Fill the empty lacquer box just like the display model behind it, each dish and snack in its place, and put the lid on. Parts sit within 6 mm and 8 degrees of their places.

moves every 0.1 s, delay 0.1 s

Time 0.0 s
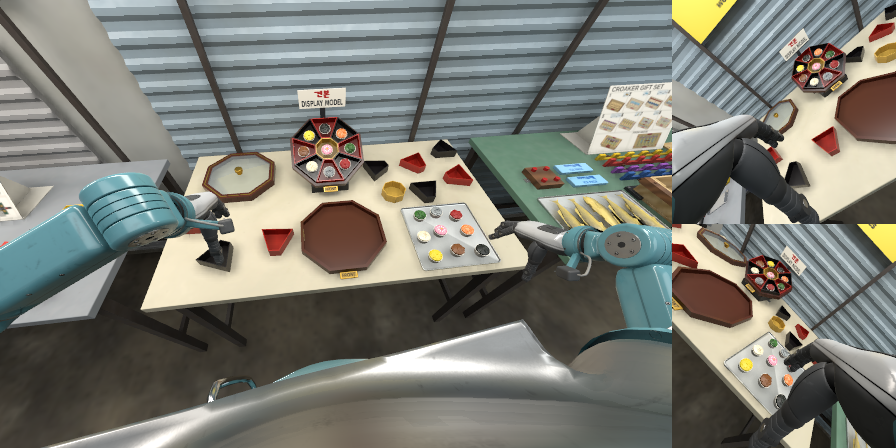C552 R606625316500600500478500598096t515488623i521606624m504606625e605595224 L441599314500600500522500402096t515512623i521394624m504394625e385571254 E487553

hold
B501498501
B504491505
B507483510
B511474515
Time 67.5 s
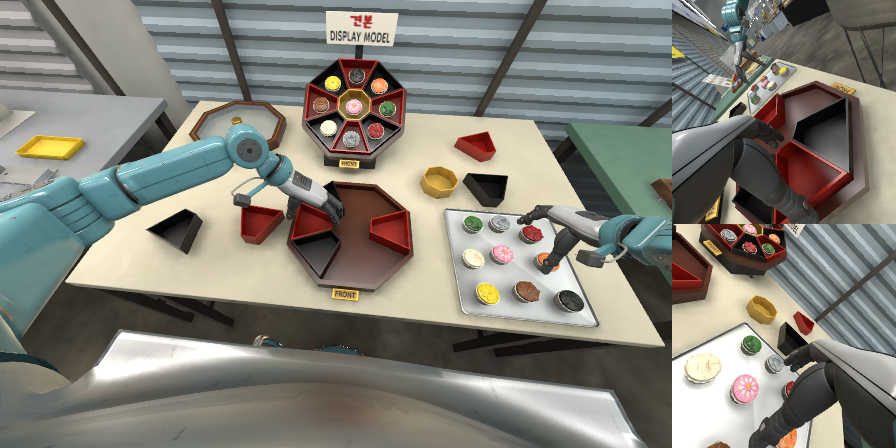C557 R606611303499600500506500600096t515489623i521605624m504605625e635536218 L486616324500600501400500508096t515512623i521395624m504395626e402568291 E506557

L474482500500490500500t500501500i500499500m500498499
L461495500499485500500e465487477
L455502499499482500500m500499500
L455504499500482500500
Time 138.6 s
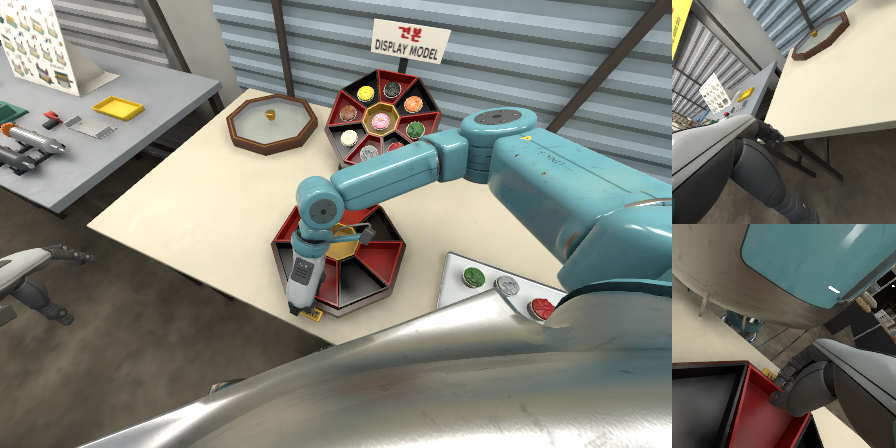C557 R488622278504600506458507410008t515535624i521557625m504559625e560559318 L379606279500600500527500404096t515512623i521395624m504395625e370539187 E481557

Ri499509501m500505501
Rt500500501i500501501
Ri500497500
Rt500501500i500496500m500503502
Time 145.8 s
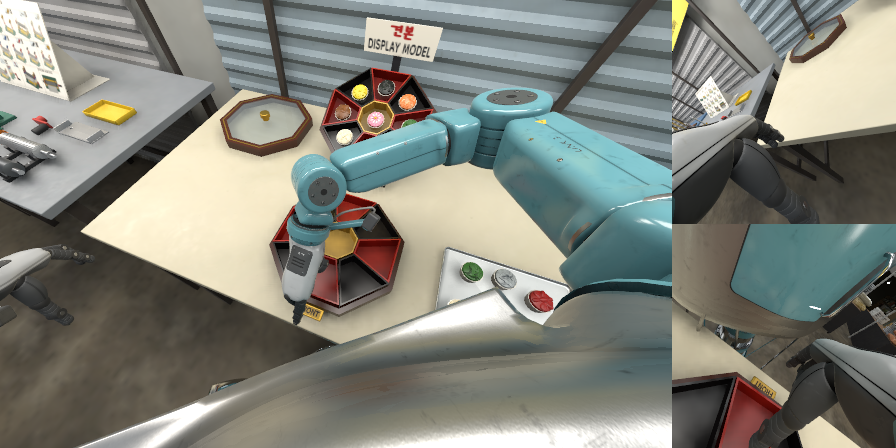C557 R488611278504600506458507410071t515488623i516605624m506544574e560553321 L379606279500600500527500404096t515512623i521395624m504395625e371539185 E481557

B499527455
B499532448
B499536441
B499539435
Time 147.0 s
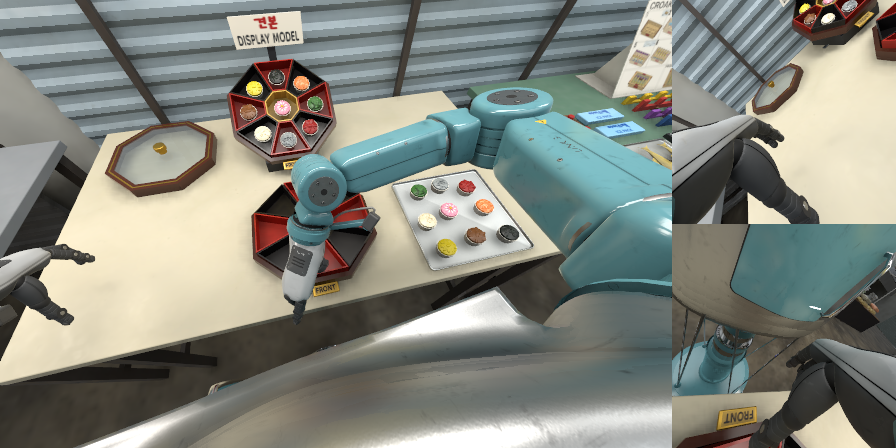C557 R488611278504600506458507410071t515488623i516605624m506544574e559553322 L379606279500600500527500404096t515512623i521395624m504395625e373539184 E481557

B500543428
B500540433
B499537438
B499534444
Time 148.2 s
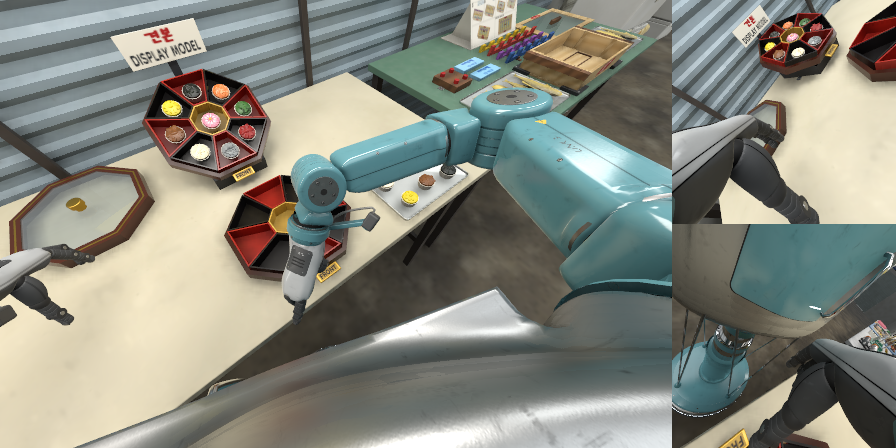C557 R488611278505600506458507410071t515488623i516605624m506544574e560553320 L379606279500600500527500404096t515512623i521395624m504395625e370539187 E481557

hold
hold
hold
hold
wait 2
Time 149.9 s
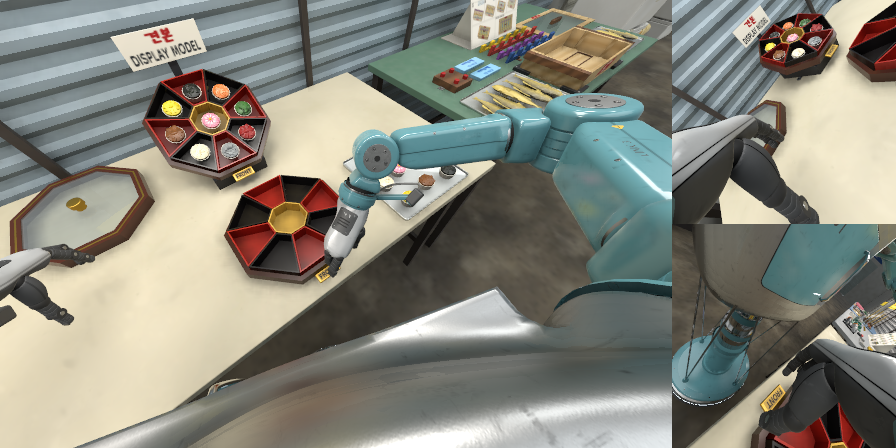C557 R506612298503600503440504420038t515511624i515584625m506544574e586552314 L379606279500600500527500404096t515512623i521395624m504395625e370539187 E481557

R536502541500512501500t500506500i500495500m500500498
R537503540499512501500t500499500i500499500m500500499
R537503540499512500500t500504500i500494500
R537503540500512500500t500498500i500501500m500500501
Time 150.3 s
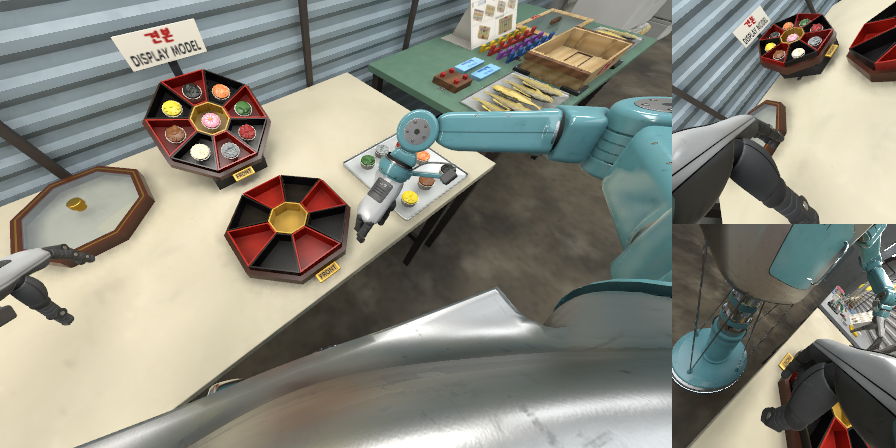C557 R522613316502600501426502433032t515514624i515580625m506544573e600549307 L379606279500600500527500404096t515512623i521395624m504395625e370539187 E481557

R537503540500512501500
R537503540500512501500e510495493
R536503540500512501500
R534502538500512500500
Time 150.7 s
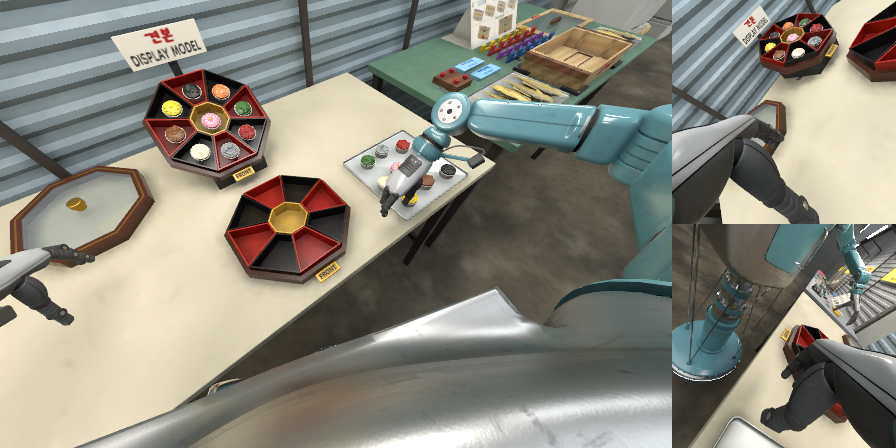C557 R536615331501600500416501445034t515513624i515580625m506544574e606548302 L379606279500600500527500404096t515512623i521395624m504395625e370539187 E481557

R526502529500509500500
R518502519500506500500
R510501511501503500500
R505500506501502500500
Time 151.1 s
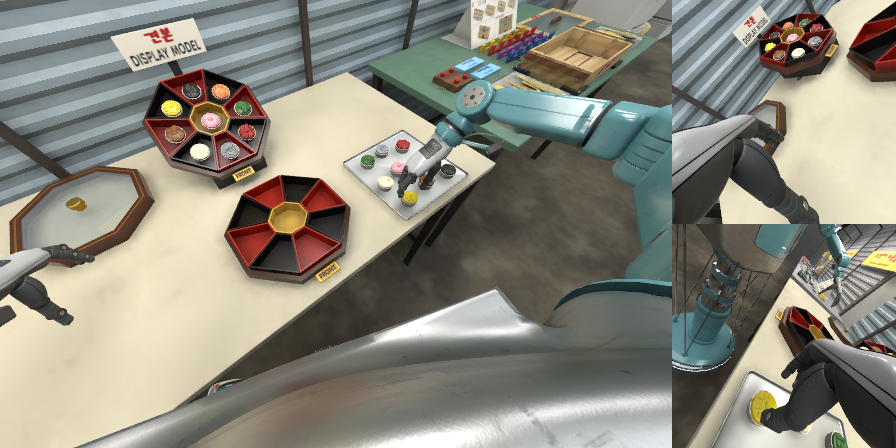C557 R550615345500600499409499459034t515513624i515580625m506544574e607548302 L379606279500600500527500404096t515512623i521395624m504395625e370539187 E481557

hold
R501500501
hold
hold
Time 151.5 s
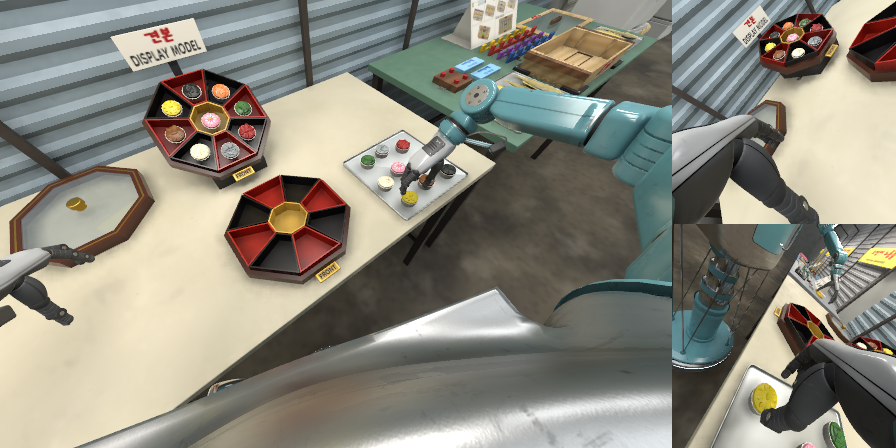C557 R552615347500600500408500461034t515513624i515580625m506544574e607548302 L379606279500600500527500404096t515512623i521395624m504395625e370539187 E481557

hold
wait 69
R499508500
R498515499
R499518499
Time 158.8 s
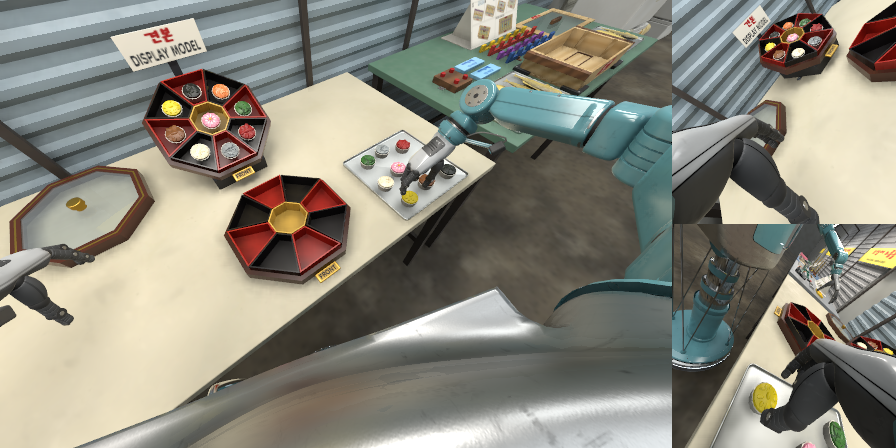C557 R552617347500600500408500461034t515513624i515580625m506544574e606549302 L379606279500600500527500404096t515512623i521395624m504395625e370539187 E481557

R500517499t500503500i500497500
R500513500t500505500i500495500
R499508500t500505500i500495500
Rt500505500i500495500
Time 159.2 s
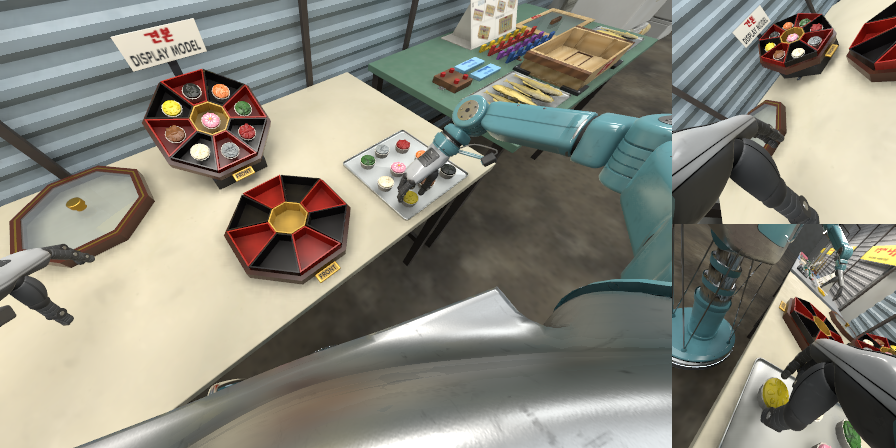C557 R551624347500600500408500461031t515515624i515578625m506544574e605551302 L379606279500600500527500404096t515512623i521395624m504395625e370539187 E481557

Rt500501500i500499500
R501501500t500505499i501495499m500500499
Rt500509499i501491499m500500497
Rt500510499i501490499
Rt501511499i501489499m500500497
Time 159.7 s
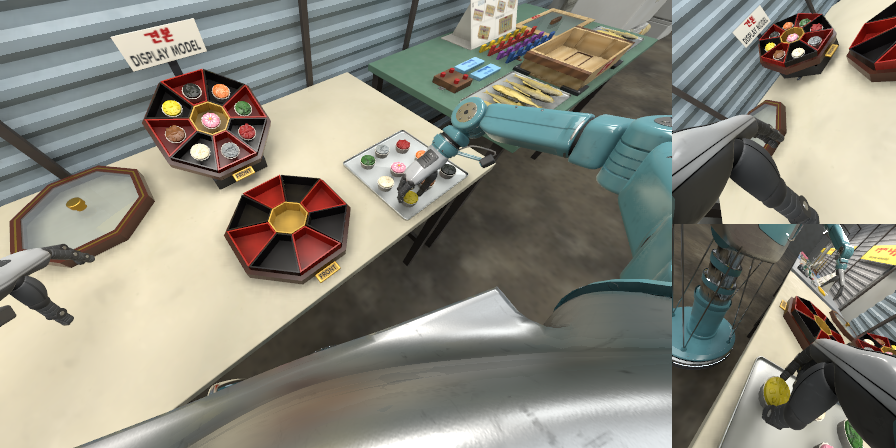C557 R551624347500600500408500461027t515517624i515575625m506544572e605552302 L379606279500600500527500404096t515512623i521395624m504395625e370539187 E481557

Ri501489498m500500497
Rm500500497
Rm500500497
R500496500
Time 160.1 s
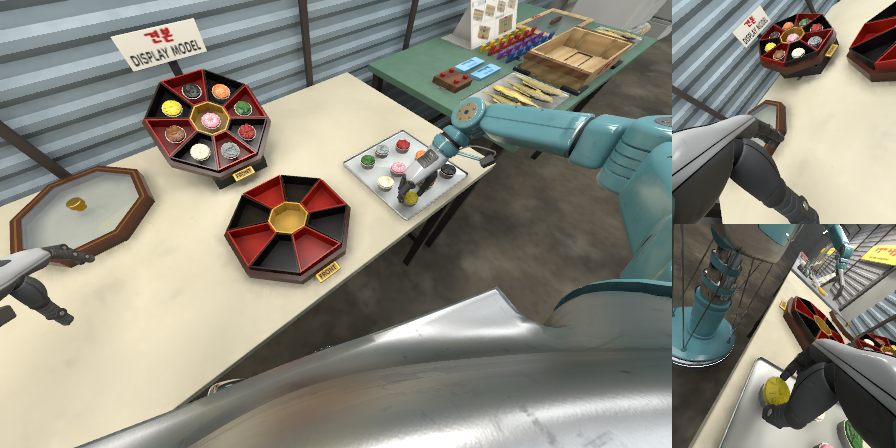C557 R551624347500600500408500461027t515518625i515575625m506544568e605552302 L379606279500600500527500404096t515512623i521395624m504395625e370539187 E481557

R500485500m500500497
R498472500e506486498
R494465499500501500500m500500497
R482470496499505500500
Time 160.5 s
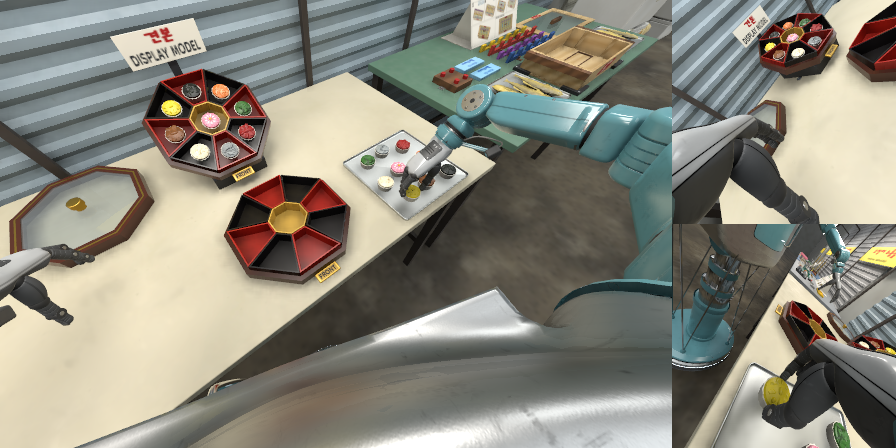C557 R551616347500600500408500461027t515517625i515575625m506544565e606549302 L379606279500600500527500404096t515512623i521395624m504395625e370539187 E481557

R464483493499509500500
R450493491500512500500m500501499
R445498490500513500500
R445500490500514500500e483500513
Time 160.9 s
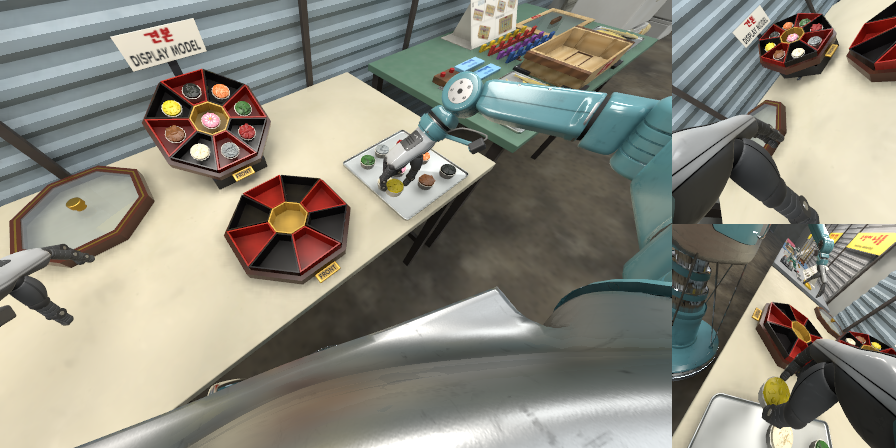C557 R534609344500600500403500475027t515517625i515575625m506544563e605546303 L379606279500600500527500404096t515512623i521395624m504395625e370539187 E481557

R445501490500514501500e480498515
R444501490500514501500e476499516
R444501490500514501500e472500517
R444501490501513501500e467499518
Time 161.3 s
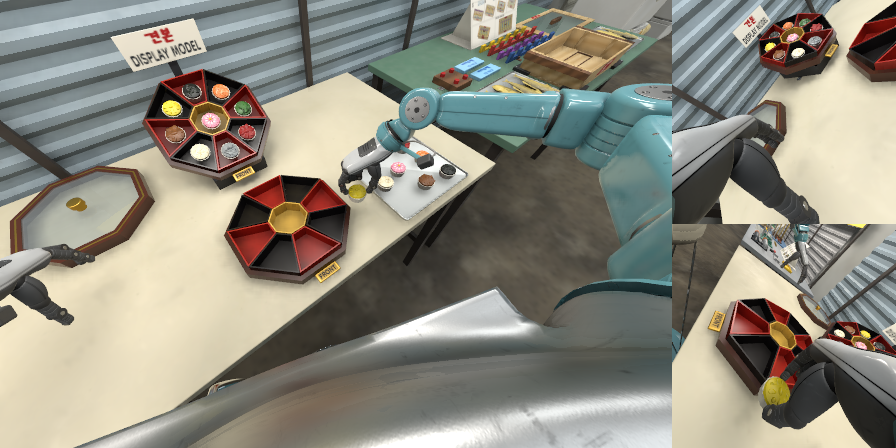C557 R510610340500600499400500495027t515518625i515574625m506545563e597547310 L379607279500600500527500404096t515512623i521395624m504395625e370539187 E481557

R445501490501513500500
R445501489500514500500
R444501490500514501500
R444501490500514501500
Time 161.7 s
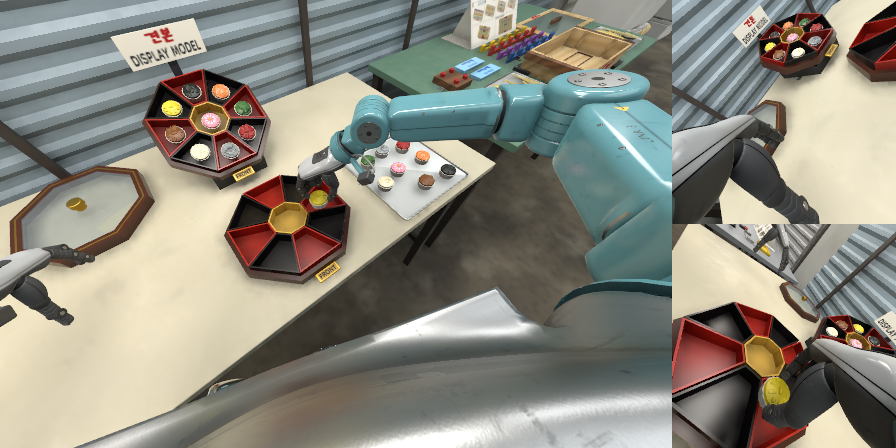C557 R489610336501600500401501512027t515518625i515574625m506545563e581546317 L379606279500600500527500404096t515512623i521395624m504395625e370539187 E481557

R445501490500514500500
R445502490501514500500e448505504
R445501491501514500500
R453501492501512500500
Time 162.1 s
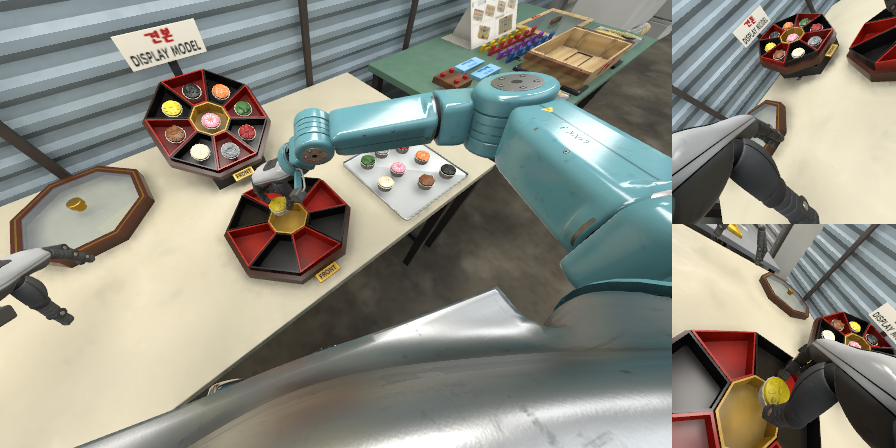C557 R462611331500600500406500534027t515518625i515574625m506545563e559549321 L379606279500600500527500404096t515512623i521395624m504395625e370539187 E481557

R466501494500509500500
R479501497500506501500
R489501499t500512498i501489499
R495500500501502500500
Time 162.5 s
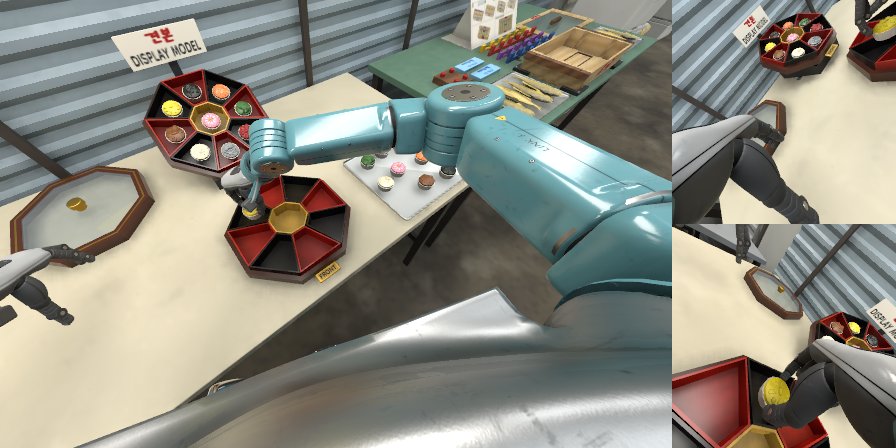C557 R449611328500600499411500545026t515518625i515574625m506545563e543551319 L379607279500600500527500404096t515512623i521395624m504395625e370539187 E481557

R498500500
hold
hold
R500500500
hold
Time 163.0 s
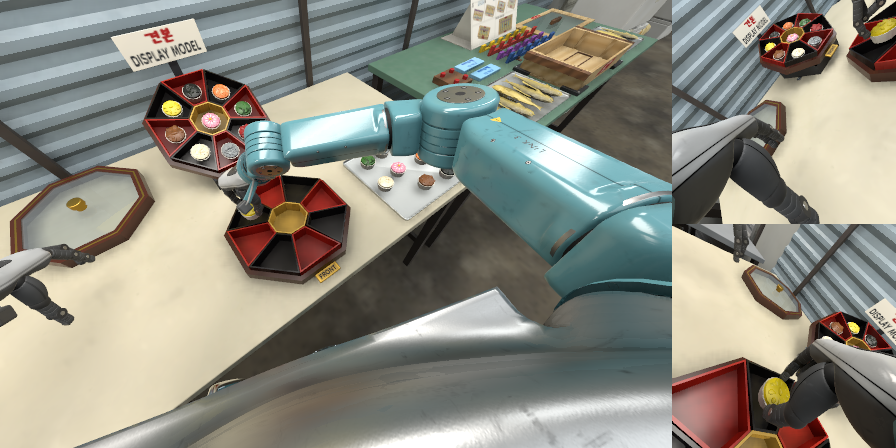C557 R448611328500600500411500546026t515519624i515574626m506545563e542551319 L379607279500600500527500404096t515512623i521395624m504395625e370539187 E481557

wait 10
R498502502
R496504504500501500500
R495504505500502500500t502511498i501489498
R495505506
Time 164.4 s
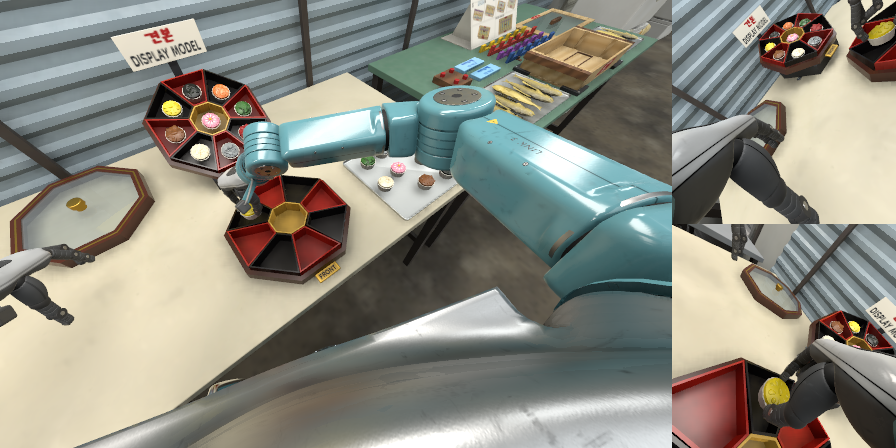C557 R447612329500600500412500547026t515519624i515574626m506545563e541552318 L379607279500600500527500404096t515512623i521395624m504395625e370539187 E481557

R497508503
R499512501
R500514500
R500515500
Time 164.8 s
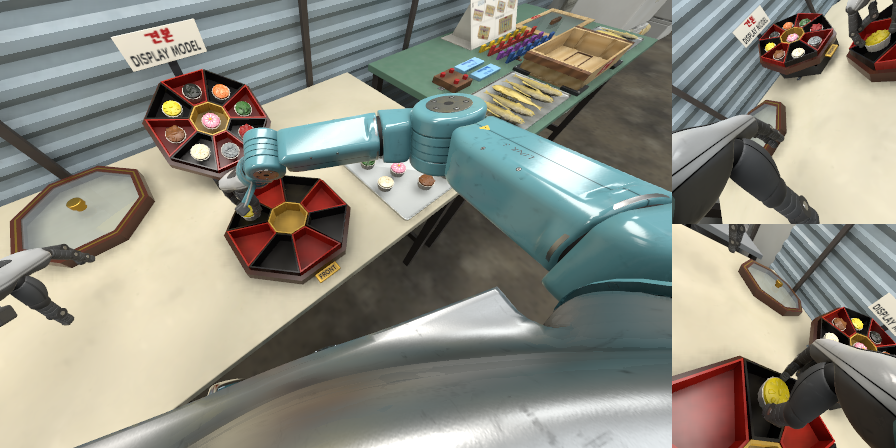C557 R446616331500600500412500548026t516519624i515574626m506545563e539554317 L379606279500600500527500404096t515512623i521395624m504395625e370539187 E481557

R500514500e498505498
R500513500t500508499i501492499e498504499
R500507500t500503500i500497500
Rt500499500i500501500
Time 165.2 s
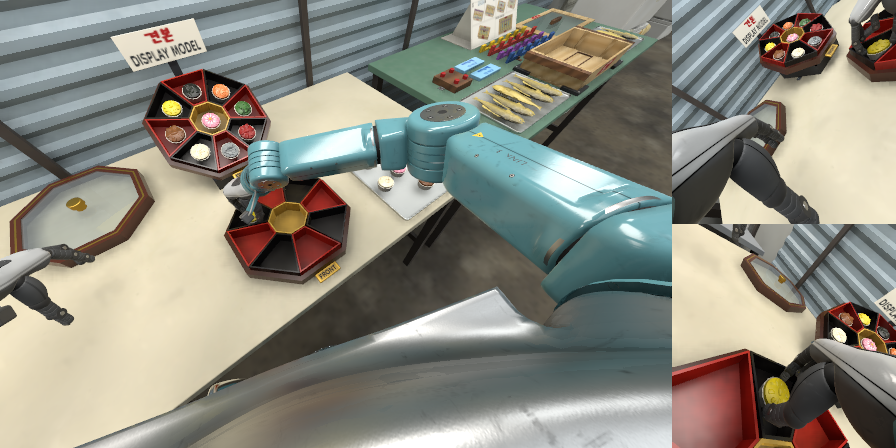C557 R446622331500600500412500548026t516519624i515574626m506545563e538556316 L379606279500600500527500404096t515512623i521395624m504395625e370539187 E481557

Rt500499500i500501500
Rt500498500i500502500
Rt500498500i500502500
Ri500502500
Ri500503500
hold
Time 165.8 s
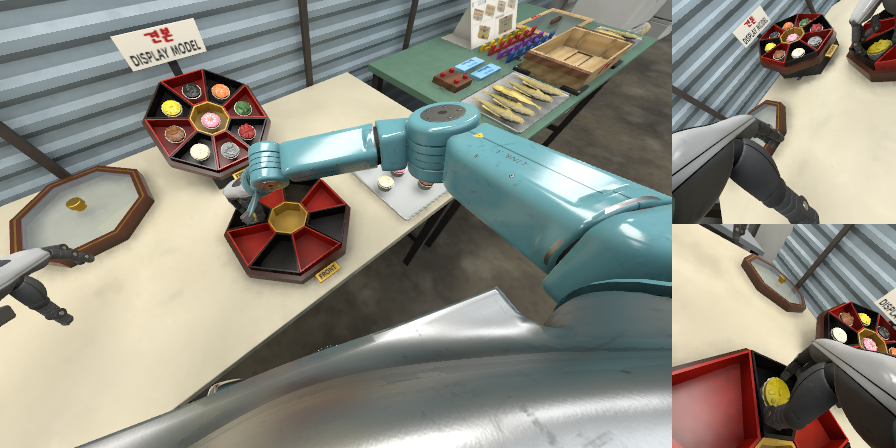C557 R446622331500600500412500548030t516516625i515576626m506545563e538557317 L379606279500600500527500404096t515512623i521395624m504395625e370539187 E481557

hold
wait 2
Ri501503500
hold
hold
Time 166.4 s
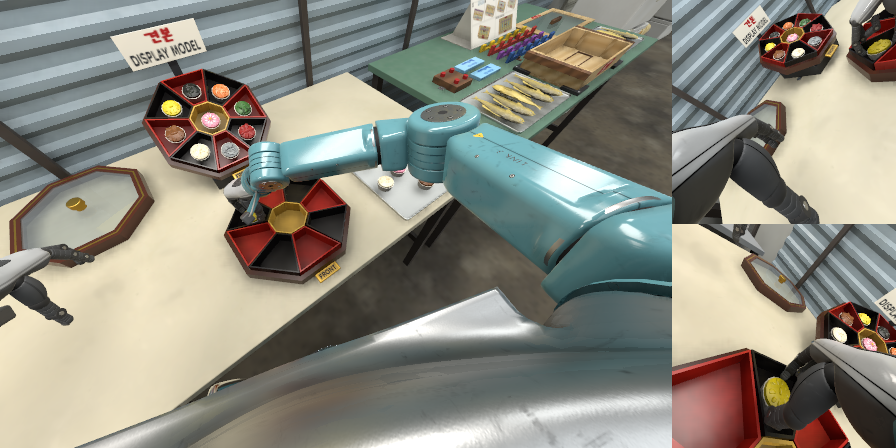C557 R446622331500600500412500548031t516515625i515577626m506545563e538557317 L379606279500600500527500404096t515512623i521395624m504395625e370539187 E481557

R499490500
R501478500
R508471503500503500500t500501500m500499502
R518471507500506500500t500497500i500502500m500499506
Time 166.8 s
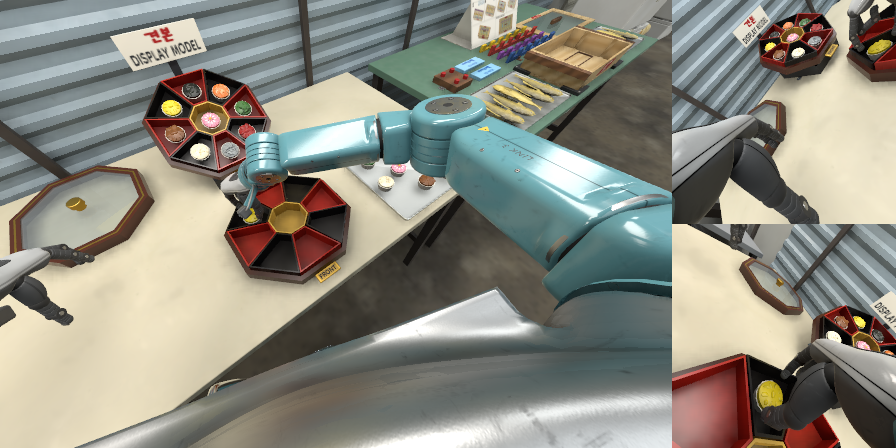C557 R446616331500600500412500548032t516515625i516579626m506545563e539554317 L380606279500600500527500404096t515512623i521395624m504395625e370539187 E481557

R533484512500510500500m500498507e530488507
R546497516500513500500m500499507
R553503517499515500500m500500505
R554504518499515499500t499500500
